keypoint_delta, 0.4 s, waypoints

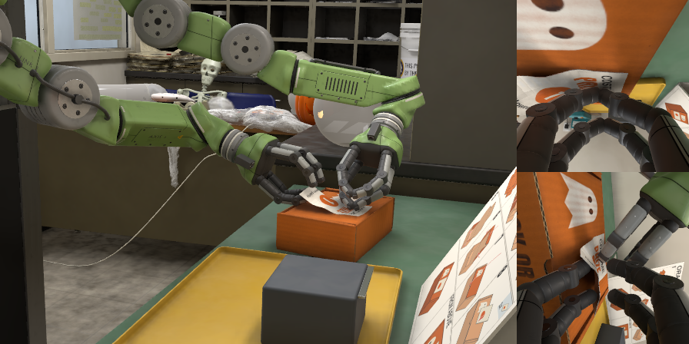R 102 269 1118, 85 34 -41, 28 -94 -20, 15, tips 18 -19 147, 18 12 146, -18 12 146, -18 -15 147. L 174 278 1074, -41 64 -65, 86 3 -51, 0, tips 18 1 144, 18 -9 145, -18 -3 145, -18 7 145. Base. Camera 369, 1 22 98, 100 -3 0

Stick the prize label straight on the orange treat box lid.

R498500502502497499499505501t500502499i500500500m500499500r500501499 L498508500500500499500500499t501476484i500540473m500537472r500463474 B500500500
